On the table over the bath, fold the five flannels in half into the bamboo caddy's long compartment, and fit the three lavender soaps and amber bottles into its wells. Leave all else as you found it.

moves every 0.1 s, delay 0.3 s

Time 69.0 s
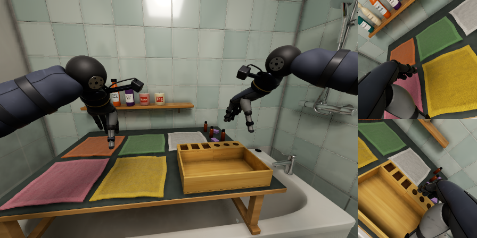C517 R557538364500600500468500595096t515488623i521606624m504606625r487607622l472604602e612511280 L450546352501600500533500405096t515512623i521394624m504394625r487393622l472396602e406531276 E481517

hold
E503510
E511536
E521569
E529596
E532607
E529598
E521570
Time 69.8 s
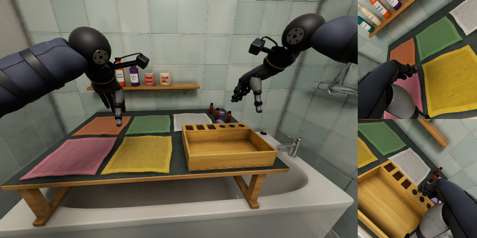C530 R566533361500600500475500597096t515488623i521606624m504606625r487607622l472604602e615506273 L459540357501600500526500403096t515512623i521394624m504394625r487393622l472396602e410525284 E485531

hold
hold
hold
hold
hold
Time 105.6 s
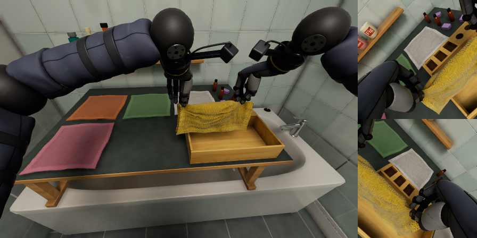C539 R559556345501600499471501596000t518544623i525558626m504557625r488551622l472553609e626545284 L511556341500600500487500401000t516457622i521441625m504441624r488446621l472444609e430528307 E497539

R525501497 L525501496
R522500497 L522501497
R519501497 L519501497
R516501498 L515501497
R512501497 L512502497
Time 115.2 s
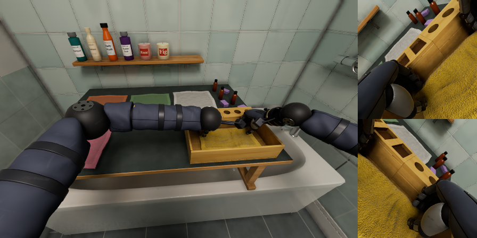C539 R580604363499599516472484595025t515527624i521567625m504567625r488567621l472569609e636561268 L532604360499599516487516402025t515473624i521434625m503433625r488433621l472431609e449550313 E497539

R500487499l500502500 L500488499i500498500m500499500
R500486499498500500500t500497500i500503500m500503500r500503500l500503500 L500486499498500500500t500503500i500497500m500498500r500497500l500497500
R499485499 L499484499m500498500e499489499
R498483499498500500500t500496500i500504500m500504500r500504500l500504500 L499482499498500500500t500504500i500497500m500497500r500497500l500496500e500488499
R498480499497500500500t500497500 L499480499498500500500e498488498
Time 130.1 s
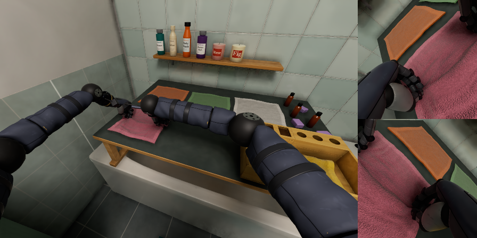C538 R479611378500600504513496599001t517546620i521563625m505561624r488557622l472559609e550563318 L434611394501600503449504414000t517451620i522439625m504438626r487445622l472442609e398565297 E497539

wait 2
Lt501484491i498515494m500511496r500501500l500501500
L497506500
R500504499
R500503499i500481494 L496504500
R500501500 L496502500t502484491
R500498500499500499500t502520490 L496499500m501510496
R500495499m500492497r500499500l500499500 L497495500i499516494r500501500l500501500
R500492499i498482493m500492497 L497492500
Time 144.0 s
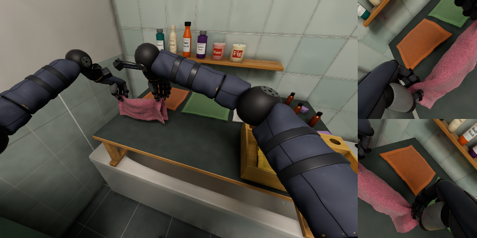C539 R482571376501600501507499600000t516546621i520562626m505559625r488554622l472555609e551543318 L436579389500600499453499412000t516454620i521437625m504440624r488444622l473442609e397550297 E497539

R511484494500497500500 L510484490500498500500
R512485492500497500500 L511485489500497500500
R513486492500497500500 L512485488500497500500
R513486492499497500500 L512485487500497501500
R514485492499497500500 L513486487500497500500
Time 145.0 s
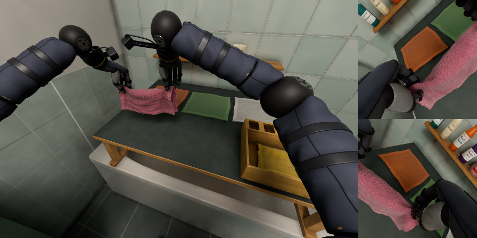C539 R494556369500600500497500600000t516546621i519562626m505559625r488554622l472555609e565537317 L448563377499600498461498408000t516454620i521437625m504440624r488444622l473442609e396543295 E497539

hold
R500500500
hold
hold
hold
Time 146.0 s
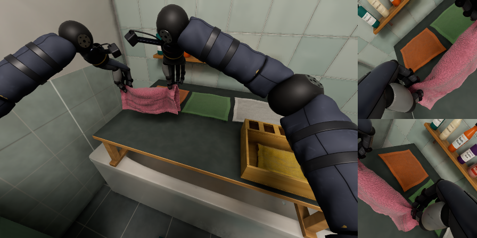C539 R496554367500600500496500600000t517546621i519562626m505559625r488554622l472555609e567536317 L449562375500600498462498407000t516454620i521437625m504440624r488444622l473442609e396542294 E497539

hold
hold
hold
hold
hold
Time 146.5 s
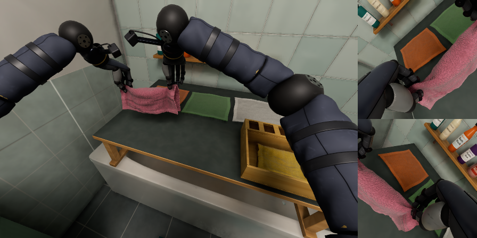C539 R496554367500600500496500600000t517546621i519562626m505559625r488554622l472555609e567536317 L449562375499600498462498407000t516454620i521437625m504440624r488444622l473442609e396542294 E497539

B500500497
B500500487
B500500471
R503500500 L503500500 B500500455
B500500443
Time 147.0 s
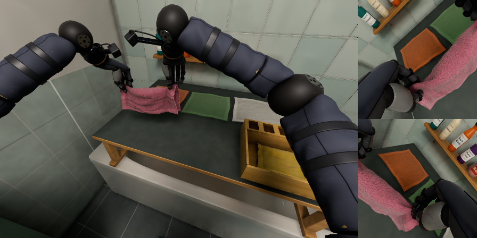C539 R496554367500600500496500600000t516546621i519562626m505559625r488554622l472555609e568536317 L450562375500600498462498407000t516454620i521437625m504440624r488444622l473442609e396542294 E497539

R503500500 L504500500 B500500436
L502499500 B500500432
R500499499500501500500 B500500431
Rt503522488 B500500435
B500500443
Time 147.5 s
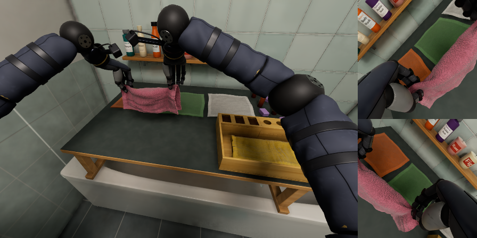C539 R496554367500600500496500600000t516546621i519562626m505559625r488554622l472555609e565536318 L450562375500600498462498407000t517454620i521437625m504440624r488444622l473442609e394542291 E497539

B500500454
L498500499 B500500468
R498500500 B500500484
R497500500500499500500 L496500499i500519494
hold
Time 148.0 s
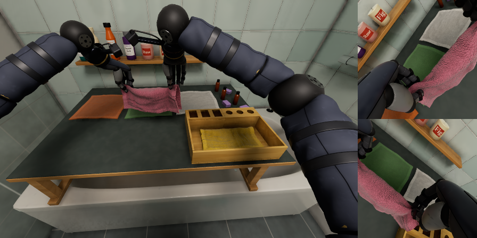C539 R496554367500600500497500600000t516546621i519562626m505559625r488554622l472555609e567536317 L450562375499600498462498407000t517454620i521437625m504440624r488444622l473442609e396542295 E497539

hold
Lm500507497r500501500
Lt501479490l500501500
hold
Li498519493r500501500
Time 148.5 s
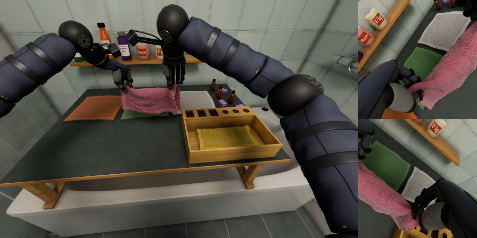C539 R496554368500600500496500600000t516546621i519562626m505559625r488554622l472555609e567536317 L449562375500600498462498407000t518454621i522438626m504441624r488444622l473442609e396542294 E497539

Lt501479489m501508498
Lm501508497l500501500
Lr500501500
Li497520492
hold
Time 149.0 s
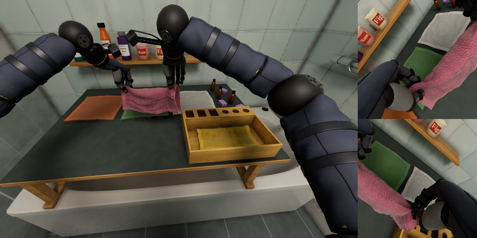C539 R496554368500600500496500600000t516546621i519562626m505559625r488554622l472555609e567536317 L449562375499600498462498407000t518454621i523438626m504441625r488445622l473443609e396542294 E497539

hold
hold
hold
hold
hold
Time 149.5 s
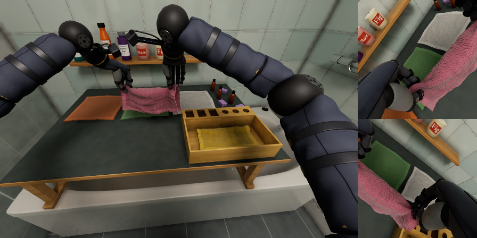C539 R496554368500600500496500600000t516546621i519562626m505559625r488554622l472555609e567536317 L449562375499600498462498407000t517454621i520438626m504441624r488446622l473444609e396542294 E497539

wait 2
R504500498 L504500497500499500500
R509500497500499500500 L508500495
R515500495500498500500 L514499492500498500500
R519501493500497500500 L519499489500497500500
R523501492500497500500 L523499487501497500500
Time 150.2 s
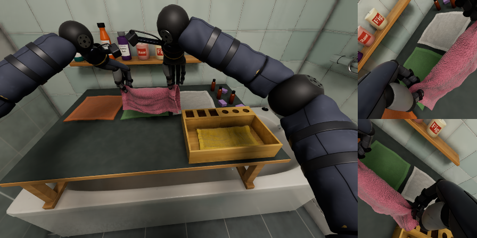C539 R497554367500600500496500600000t516546621i519562626m505559625r488554622l472555609e570537316 L451562374500600498463498407000t517454621i520438626m504441624r488446622l473444609e396542294 E497539

R525501491500497500500 L525499486501497500500
R526500491500497500500 L526500486500496500500
R526501491499496500500 L526500486500496500500
R526501491499496500500 L525499486500497500500
R526501492500497500500 L525499486500497500500e509493505
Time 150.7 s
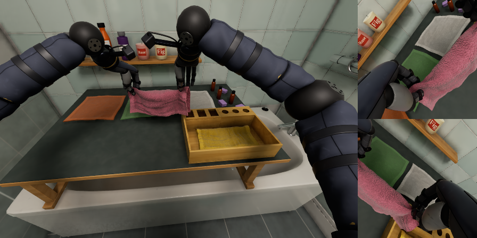C539 R508555363500600500490500599000t516546621i519562626m505559625r488554622l472555609e583540314 L462562368500600499468499405000t517454621i520438626m504441624r488446622l473444609e398541296 E497539

R525501492500497500500 L526500487500497500500e511493506
R525501492500497500500 L526500487500497500500e512493506
R526501492500498500500e524503488 L526500487500497500500
R526501492499498500500e524502487 L525499488500497500500
R525501492500497500500 L525500488500497500500
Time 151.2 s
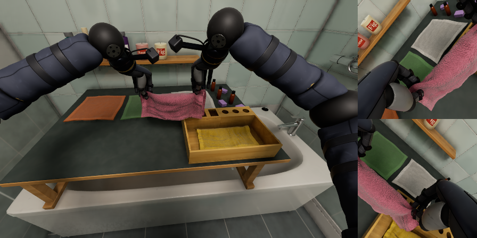C539 R522556359500600500483500599000t516546621i519562626m505559625r488554622l472555609e597544310 L476562361500600499474499403000t517454621i520438626m504441624r488446622l473444609e404538299 E497539

R525502492500497500500 L525500488501498500500
R526501493500498500500 L525500489501498500500
R526501493499498500500 L525499489500498500500
R526501493500498499500 L526499490500498500500
R526501493500498499500 L526500490500498500500
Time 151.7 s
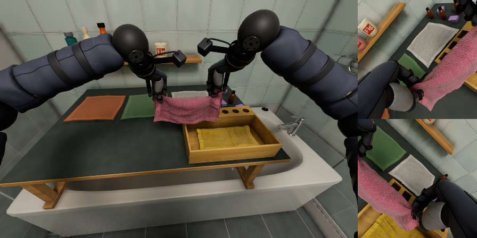C539 R537556354500600500479500598000t516546621i519562626m505559625r488554622l472555609e609546302 L490562354500600500479500402000t517454621i520438626m504441625r488446622l473444609e413535303 E497539

R527501493500498500500 L528500490500498500500
R529501492500498500500 L529500490500498500500
R530502492500498500500 L530501489500498500500
R530501493500498500500 L530501489500498500500e527492504
R530501494 L530500490500498500500e527492503
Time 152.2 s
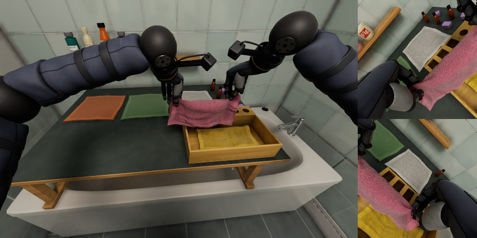C539 R550557351500600500475500597000t516546621i519562626m505559625r488554622l472555609e618549294 L503562349500600500483500401000t517454621i520438626m504441625r488446622l473444609e422533307 E497539

R529501494499499500500 L529500491500498499500e527495503
R526502494500498500500 L526501492e525497502
R524502494 L524501492500499500500e523497501
R521502494500499500500 L521501493e520496500
R517502494 L517501493500499500500e517498500
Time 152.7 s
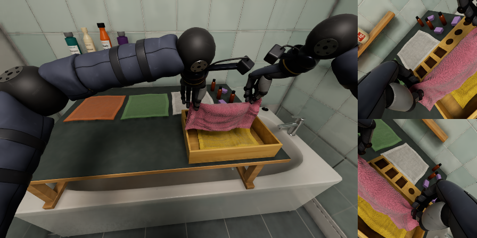C539 R568558347500600500472500596000t516546621i519562626m505559625r488554622l472555609e630552280 L521562343500600500487500401000t517454621i520438626m504441625r488446622l473444609e440529309 E497539

R512503495 L512502495
R509504496 L509504496
R507506497 L507506496
R506508497 L506508496
R505509497 L505510497
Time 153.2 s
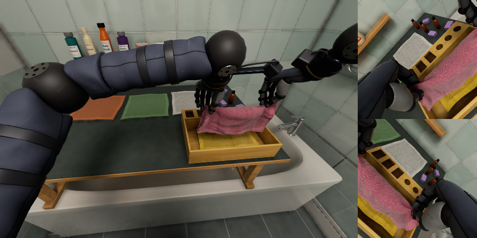C539 R577559344500600500471500596000t516546621i519562626m505559625r488554622l472555609e633553273 L530563340500600500488500401000t516454621i520438626m504441625r488446622l473444609e447528309 E497539

R504511497 L504511497
R502511497 L502511497
R501510497 L501510497
R500510498 L500510498
R500510498 L500510498
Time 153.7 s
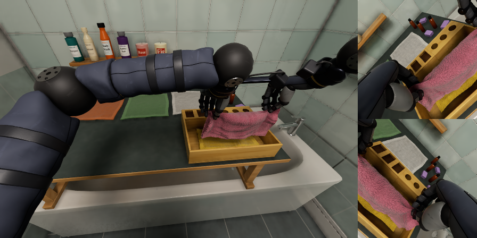C539 R580564342500600500471500596000t516546621i519562626m505559625r488554622l472555609e636554268 L534568338500600500488500401000t516454621i520438626m504441625r488446622l473444609e450530310 E497539

R500510498 L500510498
R500508498 L500509498
R500506498 L500506499
R500504499 L500504499
R500502500
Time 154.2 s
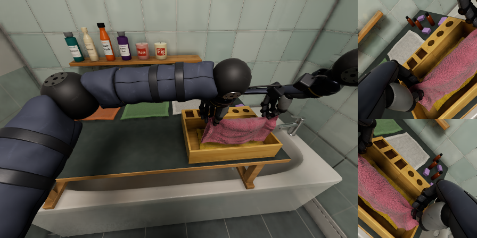C539 R580570341500600500471500596000t516546621i519562626m505559625r488554622l472555609e637555264 L534574337500600500488500401000t516454621i520438626m504441625r488446622l473444609e450534311 E497539

hold
hold
hold
hold
hold
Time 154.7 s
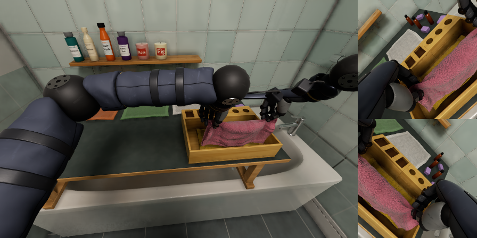C539 R581572341500600500471500596000t516546621i519562626m505559625r488554622l472555609e638555263 L534576336500600500488500401000t516454621i520438626m504441625r488446622l473444609e450534311 E497539

hold
hold
hold
hold
R500501498 L499502499
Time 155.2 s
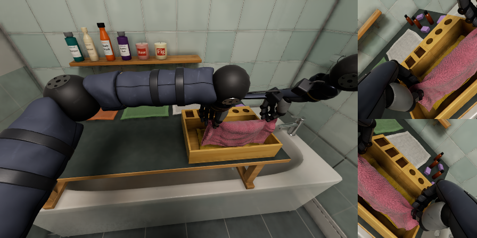C539 R581572341500600500471500596000t516546621i519562626m505559625r488554622l472555609e638555263 L534575336500600500488500401000t516454621i520438626m504441625r488446622l473444609e450534311 E497539

R500502496 L499504497
R500504495 L499507495
R500505495500499500500 L499510495
R500506496 L499511496
R500507498 L500511497e499503501
R500508500 L500510500e499500500
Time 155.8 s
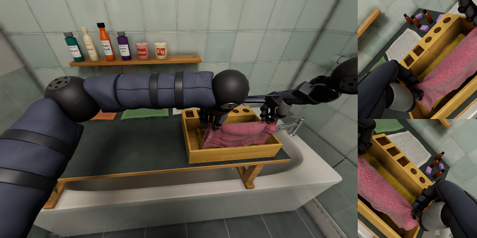C539 R581573339500600500470500595000t516546621i519562626m505559625r488554622l472555609e638555261 L534578335500600500488500401000t516454621i520438626m504441625r488446622l473444609e450536311 E497539

R500508503 L499508502e500501500
R500509507 L498507506e498505501
R499509511501500500500 L499506509
R498508512 L499507510
R498508512501500500500 L499507509
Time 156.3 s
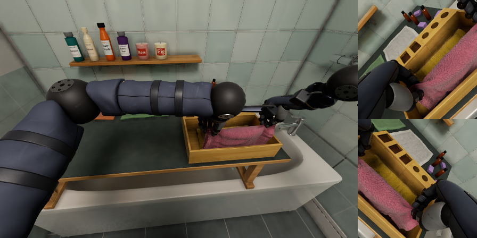C539 R581578340500600500470500595000t516546621i519562626m505559625r488554622l472555609e639556260 L534584335500600500488500401000t516454621i520438626m504441625r488446622l473444609e449538312 E497539

R499508511 L499506509501500500500
R499507510502500500500 L499505509
R499507510 L499505509
R499507510 L498506509
R499507511502500500500 L498506509
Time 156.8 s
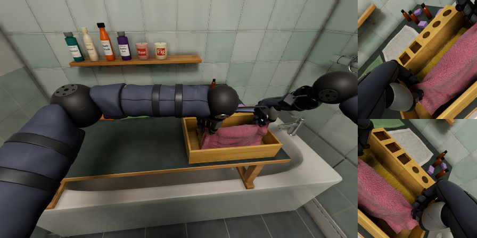C539 R580582346500600502470498595000t516546621i519562626m505559625r488554622l472555609e637558263 L533587341500600500488500401000t516454621i520438626m504441625r488446622l473444609e449540312 E497539

R499508511e498499505 L499506508
R499508510 L500506508
R499507509501500500500 L499507508
R499509509502500500500 L499507508
R499509509 L499507508
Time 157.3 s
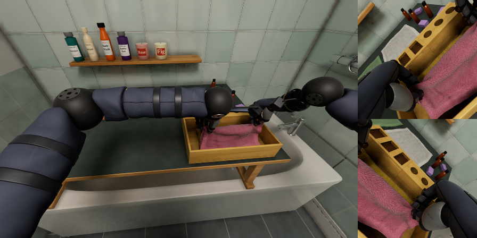C539 R580587352500600504470496595000t516546621i519562626m505559625r488554622l472555609e636559267 L533591345500600500488500401000t516454621i520438626m504441625r488446622l473444609e449543313 E497539

R499508509 L499507507
R499509509501500500500 L499507507
R499509509 L499507507
R499509509502500500500 L499508507
R499510508 L499508507
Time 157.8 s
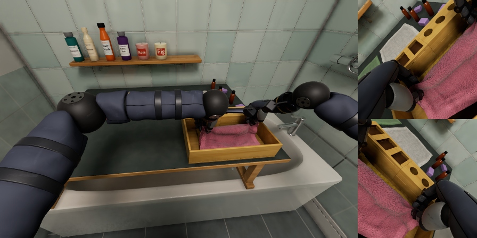C539 R579592358500600506470494595000t516546621i519562626m505559625r488554622l472555609e635561269 L532595350500600500488500401000t516454621i520438626m504441625r488446622l473444609e449545313 E497539

R499510508 L499508507
R499510508502500500500 L499508506
R499510507 L499507506
R499509506 L500506505
R499508505501500500500 L500505504e502499500
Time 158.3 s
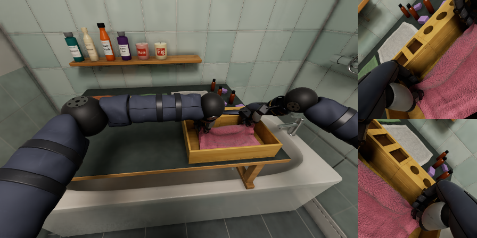C539 R579597362500600509470492595000t516546621i519562626m505559625r488554622l472555609e634563271 L532599354500600500488500401000t516454621i520438626m504441625r488446622l473444609e449548313 E497539

R500507503
R500505501501501500500 L499501501
R500502501
hold
hold
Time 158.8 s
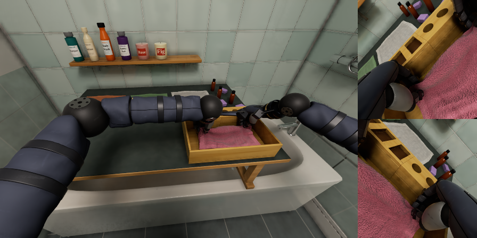C539 R578601365499599510470490595000t516546621i519562626m505559625r488554622l472555609e633564272 L532601356500600501488501401000t516454621i520438626m504441625r488446622l473444609e449549313 E497539

L500500500
Rt502519490i501481493m500492496 Lt502481490i500519493m500507497
R500499499t501513495i501485495m500494498 Lt501488494i500515495m500505498
R500499499500500501500t501510496i500486496m500495498 L500499501t500490496i500514496m500504499
R500499499t499505498i499489497m500496498r500501500l500502500 Lt500495498i499511497m500503499r500498500l500498500
R500499499500499501500t499495501i499495498m500499499r500505500l500506500 L500499500501500500500t499506501i500505498m500499500r500494500l500494500
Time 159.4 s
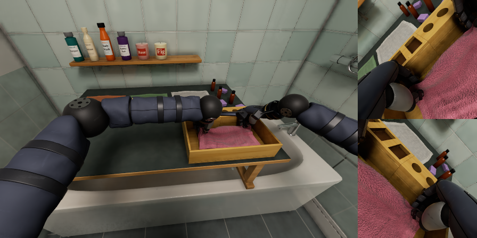C539 R578601365499599511470490595000t517546621i522562626m505559625r488554622l472555609e633564272 L532602356500600501488501401000t517454621i521438626m504441625r488446622l473444609e449549313 E497539

R500499499t498487503i500500499m500502500r500508500 L500500500t498514502i500500499m500496500r500492500l499491500
R501500499501500501500t498488502l500506500 L500500501501500499500t498513502l500494500
R500500499t499488501i500505500m499505500r500507500l500507500 Lt499515502i500493500m500494500r500493500l500493500
R500499499t500495500i500503500r500503500l500504500 L500499501501500500500t500507501i500495500m500496500l500496500
R500499499500500501500t500495500i500505500m500505500r500505500l500505500 Lt500506500i500494500m500494500r500494500l500494500
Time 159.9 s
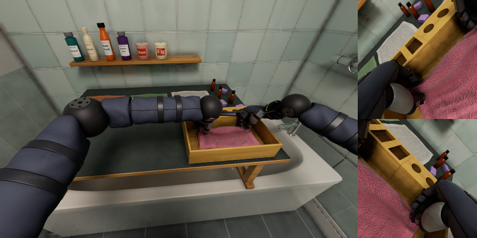C539 R579601364497599511470489595011t515535624i521561625m504560625r488561622l472562609e634564271 L532601356500600502488502401013t515466623i521439625m504438625r488438622l472436609e449549313 E497539

R500499499 L500499501501500500500
hold
hold
hold
hold
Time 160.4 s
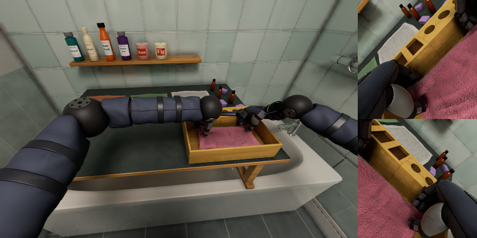C539 R579601364496599511470488595025t515527624i521567625m504567625r487567622l472569609e634564270 L532601357501600503488503401030t515475624i521431625m504431625r488431622l472429609e449549313 E497539

hold
R500498499m500501500l500501500
R500497499t500499500i500501500r500501500 L499498501r500499500
R500496500l500501500 L499496502
R499495500t500498500i500502500m500502500r500502500l500502500 L499495502l500499500
R499494500i500501500 L500494503
R500492500t501498500i500502500m500502500r500502500l500502500 L499493504t500501500i500499500
R500491500499500500500i500501500 L499492504
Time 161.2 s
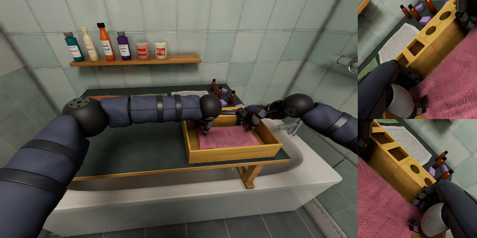C539 R579599364496599511470488595027t514526624i521568625m504568625r487569622l472570609e634564270 L532600357501600503488503401030t515476624i521431625m504431625r487430622l472428609e449548313 E497539

R500491500t500498500i500502500m500502500r500502500l500502500 L499491505i500499500m500499500r500499500l500499500
R499492501499500499500m500501500 L499491506i500499500
R499492501t500498500i500502500m500502500l500502500 L500491507t500502500i500498500m500498500r500498500l500498500
R500491502499500500500m500501500r500501500 L499491508
R500490503498500500500t500498500i500502500m500502500r500502500l500502500 L499490508t500502500i500498500m500498500r500498500l500498500
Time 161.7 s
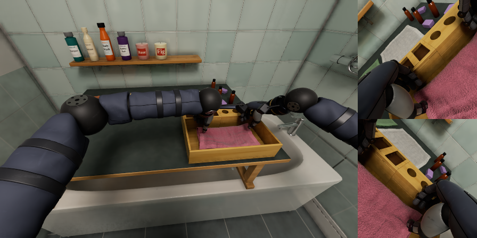C539 R578595364497599510470489595032t515524624i521571625m504571625r487571622l472573609e634563272 L531595360501600503488503401031t515476624i521430625m504430625r487429622l472427609e449546313 E497539

R500489503498500499500i500501500m500501500 L499488507
R499488502498500499500t500496500i500503500m500503500r500503500l500503500 L500486505t500504500i500497500m500496500r500497500l500497500
R499485502 L499484502
R499482501499500499500t500496500i500503500m500503500r500503500l500503500 L498482499t500504500i500496500m500496500r500496500l500496500
R497478501499500499500t500497500i500503500m500503500r500503500l500503500 L497478498t501503500l500497500e498486498
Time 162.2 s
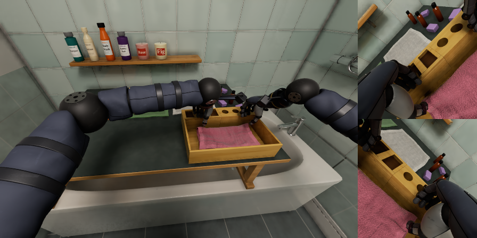C539 R578589365498600507470493595038t515521624i521573625m504573626r487574622l472576609e632562275 L531589364501600503488503401037t515479624i521427625m504427625r487426622l472424609e451544313 E497539

R496476501498500499500t500497500i500503500m500504500r500504500l500504500 L496475497t501504500i500496500m501496500r500496500l500496500e497482497
R496475500t500497500i500503500 L496476496500500501500e497486497
R496477500t500497500i500503500m500503500r500503500l500503500 L496478495t500503500i500497500m500497500r500497500l500497500e499490498
R497482500 L497482496e498492498
R498487500499500500500 L498487497e498493498
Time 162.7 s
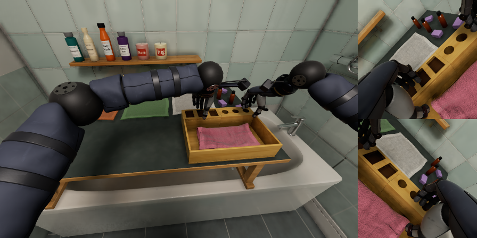C539 R577578366499600505470495595048t515516624i521578625m504579626r487579622l472581610e630559280 L530578363500600503488503401049t515485624i521421625m504421625r487421622l472419609e450537312 E497539

R499493500 L499494498
hold
hold
hold
B500500505
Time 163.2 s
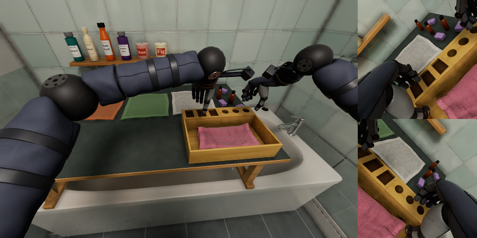C539 R576571366499600504470496595051t515514624i521580625m504580626r487581622l472583610e628557282 L529572361500600503488503401052t515486624i521420625m504419625r487419622l472417609e449534311 E497539

B500500513
L499500500 B500500523
R498500500 L498500500 B500500531
B500500539
R498499500 L498500500 B500500547
B500500555
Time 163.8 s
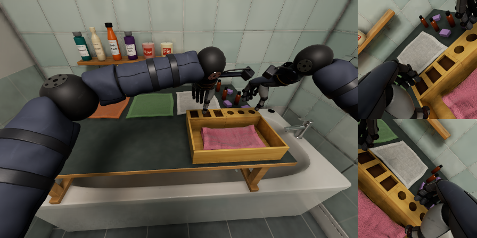C539 R576572366499600504470496595051t515514624i521580625m504580626r487581622l472583610e628557282 L529572361500600503488503401052t515486624i521420625m504419625r487419622l472417609e449534311 E497539

B500500561
R499500500 L499499500 B500500566
R499500500 B500500571
B500500575
L499500500 B500500578
